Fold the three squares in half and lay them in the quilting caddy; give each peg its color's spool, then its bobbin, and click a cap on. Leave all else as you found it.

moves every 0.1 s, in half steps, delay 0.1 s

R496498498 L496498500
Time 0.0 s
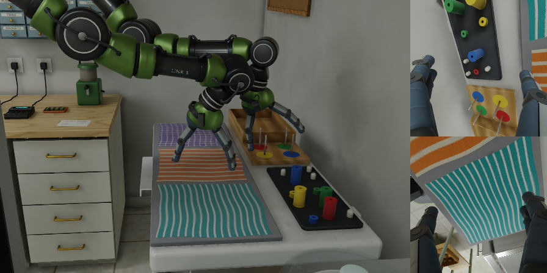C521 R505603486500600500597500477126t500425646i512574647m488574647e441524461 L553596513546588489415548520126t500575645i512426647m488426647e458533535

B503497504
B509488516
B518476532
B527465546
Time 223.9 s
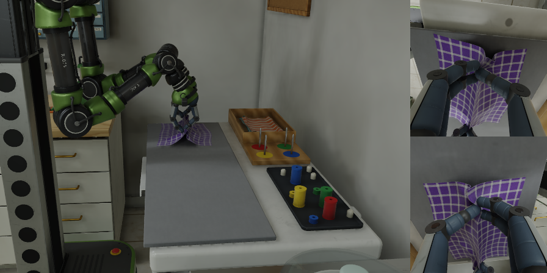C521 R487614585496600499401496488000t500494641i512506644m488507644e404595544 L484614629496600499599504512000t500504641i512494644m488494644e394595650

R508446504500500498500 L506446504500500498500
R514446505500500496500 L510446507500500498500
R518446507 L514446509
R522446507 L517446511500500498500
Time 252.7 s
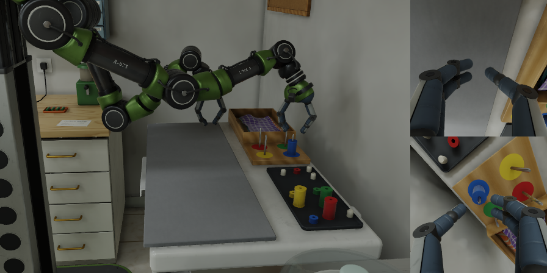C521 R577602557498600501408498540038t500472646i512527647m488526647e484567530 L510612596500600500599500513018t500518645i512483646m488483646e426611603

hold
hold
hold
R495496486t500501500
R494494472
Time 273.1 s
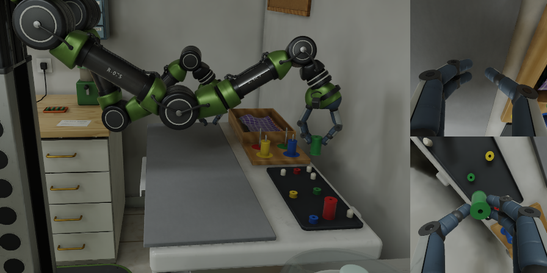C521 R581593507499600499408500539022t500481645i512520646m488519647e487574505 L510612596500600500599500513018t500518645i512483646m488483646e426611603

R488488614
R490488616
R488490616
R488492614
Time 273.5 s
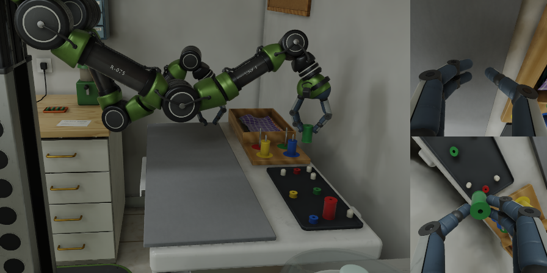C521 R579592526499600499408499539022t500481645i512520646m488519647e486572515 L510612596500600500599500513018t500518645i512483646m488483646e426611603

R488492612
R488494610
R488496606500498502500
R489496600
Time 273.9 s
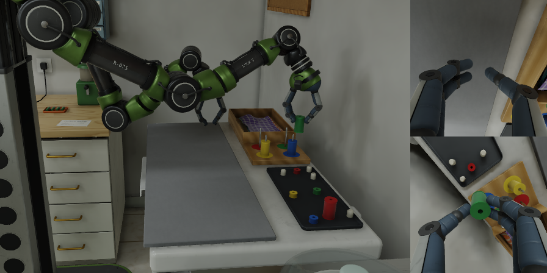C521 R577591545499600499408499539022t500481645i512520646m488519647e486568524 L510612596500600500599500513018t500518645i512483646m488483646e426611603

R489498594
R489500590
R489502584
R492504576
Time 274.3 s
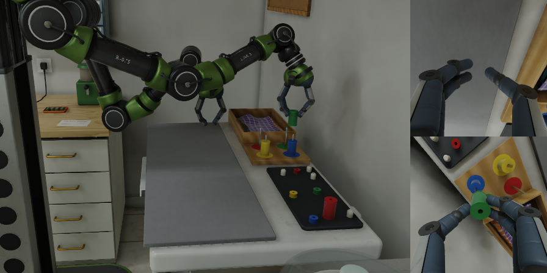C521 R576591561498600499408498539022t500481645i512520646m488519647e486562533 L510612596500600500599500513018t500518645i512483646m488483646e426611603

R493506564
R493510552
R494516536
R495520526
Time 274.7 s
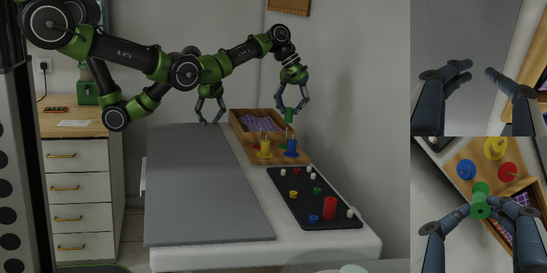C521 R575592572498600499408499539021t500481645i512520646m488519647e486557539 L510612597500600500599500513018t500518645i512483646m488483646e426611603

R495522514
R498520506
R498514500
hold
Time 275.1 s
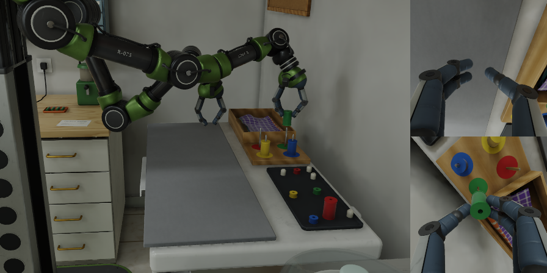C521 R575596575498600499408499539021t500481645i512520646m488519647e485556541 L510612597500600500599500513018t500518645i512483646m488483646e426611603

R496504498
hold
hold
R498498498
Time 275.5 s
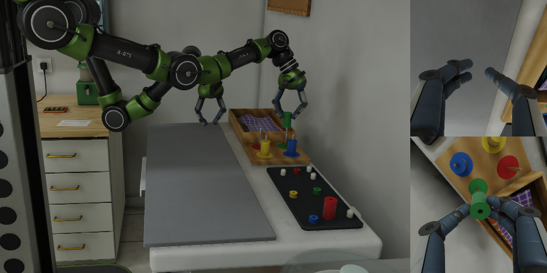C521 R575597575498600499408499539021t500481645i512520646m488519647e485556541 L510612596500600500599500513018t500518645i512483646m488483646e426611603

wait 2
R498498496
R498498496502500502500
R498500496504500502500
R498500496
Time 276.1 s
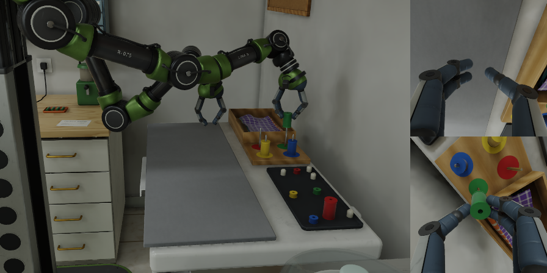C521 R575597574497600499408498539021t500481645i512520646m488519647e485556540 L510612596500600500599500513018t500518645i512483646m488483646e426611603

R498502496
R498502498
R498504498
R498506498
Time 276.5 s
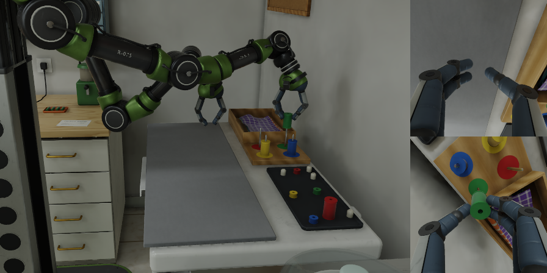C521 R575598574497600501408497539021t500481645i512520646m488519647e485556540 L510612596500600500599500513018t500518645i512483646m488483646e426611603

R496508498
R496510498
R496512498
R498512500t500507498m500492497
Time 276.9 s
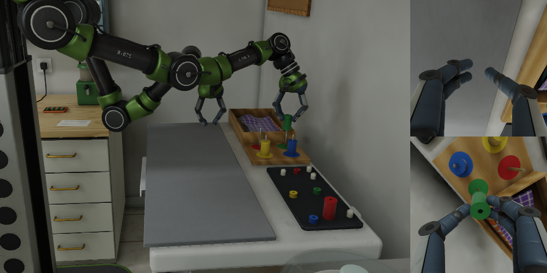C521 R575600574497600500408497538022t500481645i512520646m488519647e485556540 L510612596500600500599500513018t500518645i512483646m488483646e426611603

R496516498
R496518498
R496526498
R498530498
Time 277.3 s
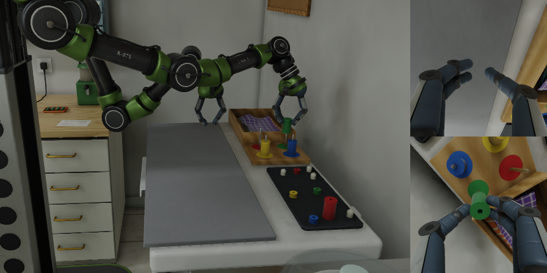C521 R575603574497600500408497539021t500481645i512520646m488518646e485557539 L510612596500600500599500513018t500518645i512483646m488483646e426611603

R498536498
R498538498
R496540498
R496536498
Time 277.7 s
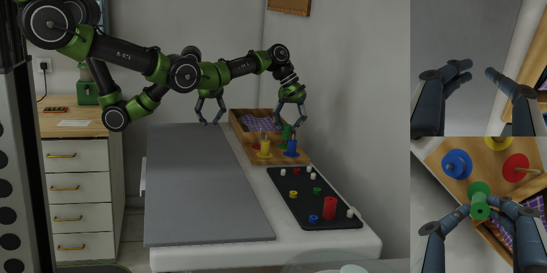C521 R575609574497600500408497538021t500481645i512520646m488519646e485558539 L510612596500600500599500513018t500518645i512483646m488483646e426611603

R496532498
R496526498
R496516498
hold
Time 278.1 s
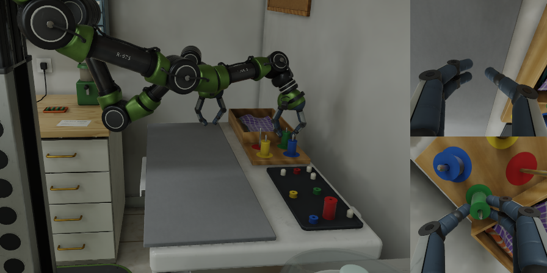C521 R575615574497600500408497538021t500481645i512520646m488518646e484559539 L510612597500600500599500513018t500518645i512483646m488483646e426611603

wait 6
Rt500504499i500497499m500496499
Rt500501500i500499500m500499500
Rt500498500i500502500m500502500
Rt500497500i500503500m500503500
hold
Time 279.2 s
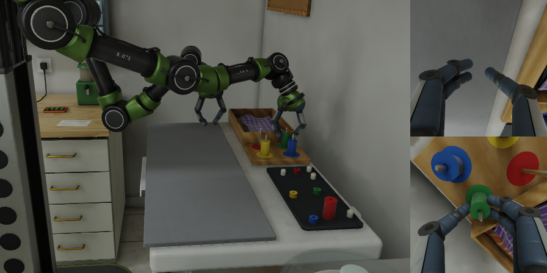C521 R575615574497600500408497538025t500479645i512521646m488520647e484559539 L510612596500600500599500513018t500518645i512483646m488483646e426611603

Rt500499500m500501500
Rt500497500i500502500m500503500
Rt500497500m500503500
Rt500497500i500502500m500503500
hold
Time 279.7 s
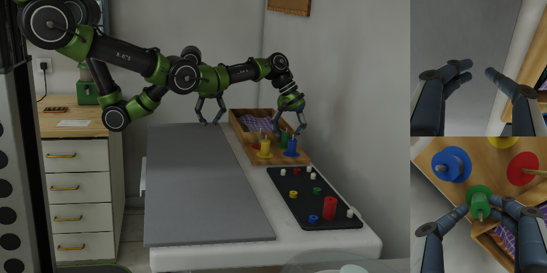C521 R575615574497600500408497538032t500475645i512524646m488524647e484559539 L510612596500600500599500513018t500518645i512483646m488483646e426611603

Rt500498500i500502500m500502500
Rt500498500m500502500
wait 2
R496492498
R496484498
R496472498
R498460498
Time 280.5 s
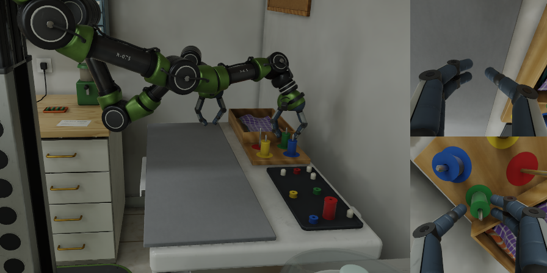C521 R575614574497600500408497538037t500473645i512526646m488526647e484559539 L510612596500600500599500513018t500518645i512483646m488483646e426611603

R498452498
R498446498
R496450498
R496456498
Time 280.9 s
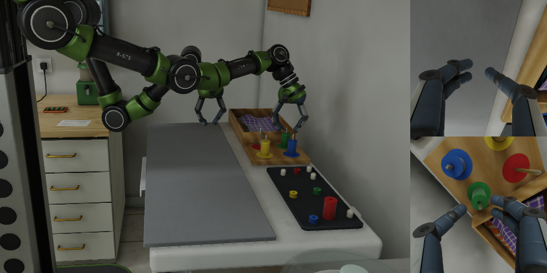C521 R575607574497600501408497538037t500473645i512526646m488526647e485558539 L510612596500600500599500513018t500518645i512483646m488483646e426611603

R496470498
R498482498
hold
hold
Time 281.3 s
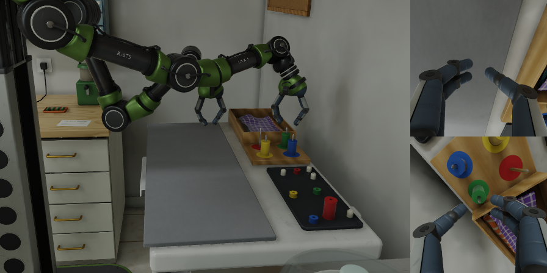C521 R575602574497600501408497538037t500473645i512526646m488526647e485557539 L510612596500600500599500513018t500518645i512483646m488483646e426611603

hold
R497496488
R497494476
R498492462
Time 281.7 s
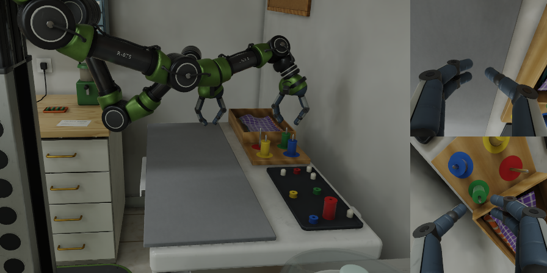C521 R575601573497600500408497538037t500473645i512526646m488526647e485557539 L510612597500600500599500513018t500518645i512483646m488483646e426611603

R499490452
R501490442
R502490434
R500494426
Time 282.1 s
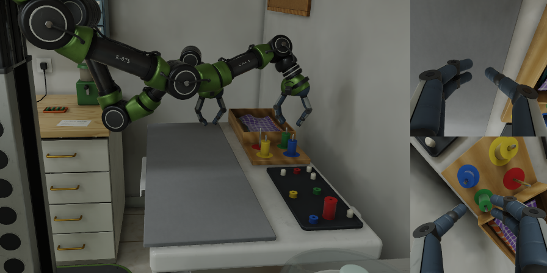C521 R576600565497600501408497539037t500473645i512526646m488526647e485562536 L510612596500600500599500513018t500518645i512483646m488483646e426611603

R502496418
R501500410
R503498404500502500500
R501500398
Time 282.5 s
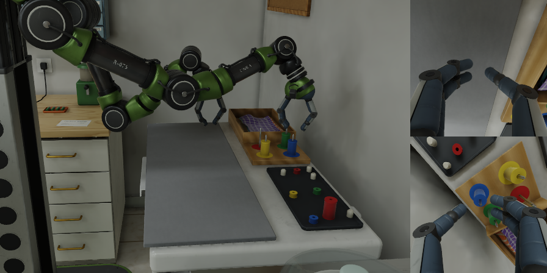C521 R576600552497600501408497539037t500473645i512526646m488526647e484568529 L510612596500600500599500513018t500518645i512483646m488483646e426611603

R504498394i500501500
R502500390500500498500
R504500386
R502500384
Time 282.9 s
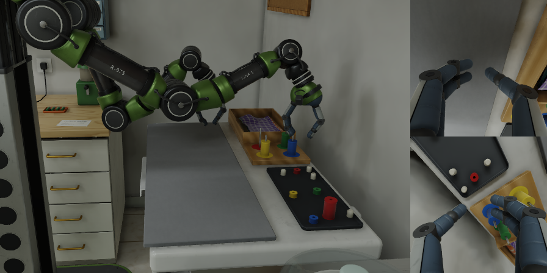C521 R577600534498600501408497539037t500473645i512527646m488526647e484573520 L510612596500600500599500513018t500518645i512483646m488483646e426611603

R504500382
R502500384
R504500384
R502502386
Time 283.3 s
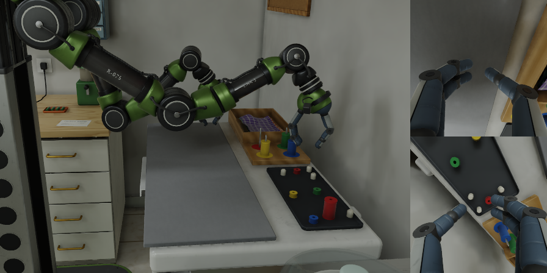C521 R579600515498600501408498539037t500473645i512527646m488526647e484576510 L510612596500600500599500513018t500518645i512483646m488483646e426611603

R504502386498500498500t500499500m500501500
R502502390
R502502394
R503502400
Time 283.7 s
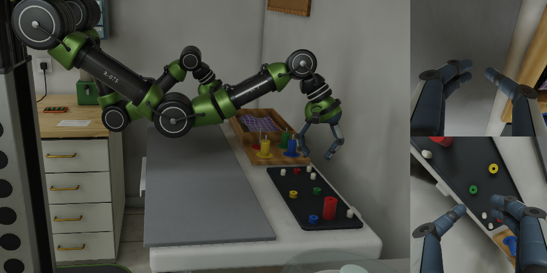C521 R580601496498600500408498539038t500472645i512527646m488527647e484578501 L510612596500600500599500513018t500518645i512483646m488483646e426611603

R503502404
R503508408500500498500
R501514410
R500522420
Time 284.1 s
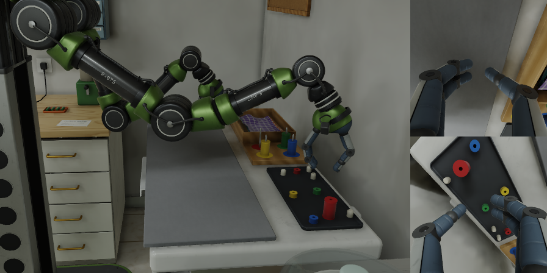C521 R581602478499600501408499539038t500472645i512527646m488527647e484577491 L510612596500600500599500513018t500518645i512483646m488483646e426611603

R500530430
R501534450
R500536464
R499538480
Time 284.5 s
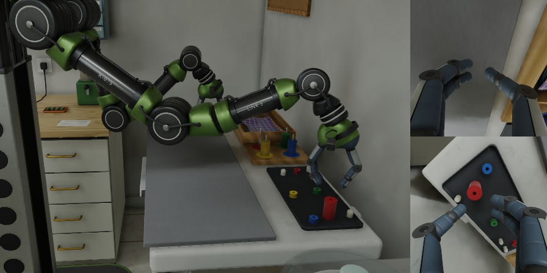C521 R581608468499600501408499539038t500472645i512527646m488527647e483577486 L510611596500600500599500513018t500518645i512483646m488483646e426611603

R497538488
R496536496
R498532498
R498528502
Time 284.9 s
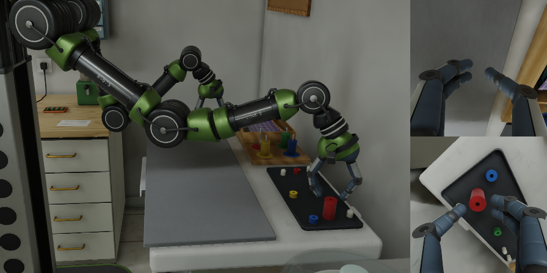C521 R581614466499600500408499539038t500472645i512527646m488527647e482579486 L510612596500600500599500513018t500518645i512483646m488483646e426611603

R498524502
R496520502
R498514502
R498510502
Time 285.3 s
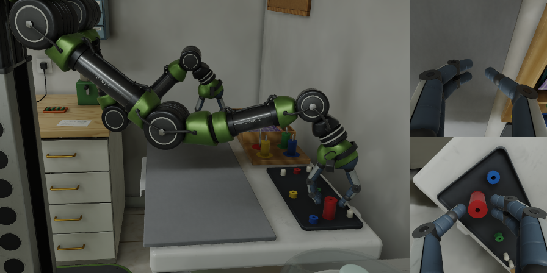C521 R581618466499600500408499539038t500472645i512527646m488527647e482580486 L510612596500600500599500513018t500518645i512483646m488483646e426611603

R498506502
hold
hold
Rt500504500i500497500m500495500
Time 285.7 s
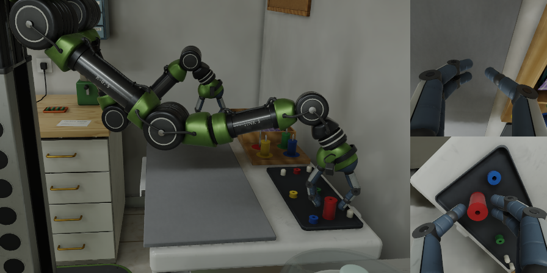C521 R581620466499600500408499539038t500472645i512527646m488527647e481580486 L510612596500600500599500513018t500518645i512483646m488483646e426611603

Rt500505500i500496500
Rt500505500m500495500
Rt500505500i500496500m500494500
Rt500505500i500496500m500495500
Rt500505500i500496500m500495500
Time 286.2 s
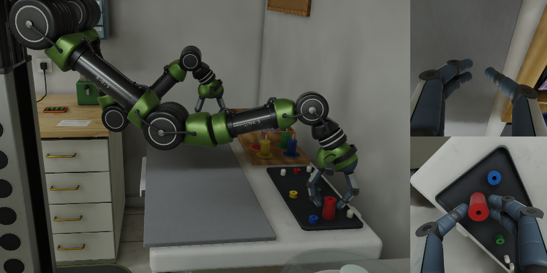C521 R581620466499600500408499539028t500477645i512523646m488522647e481580486 L510612596500600500599500513018t500518645i512483646m488483646e426611603

Rt500499500i500496501m500499500
Rt500499500i500496501
Ri500495500
Ri500494500
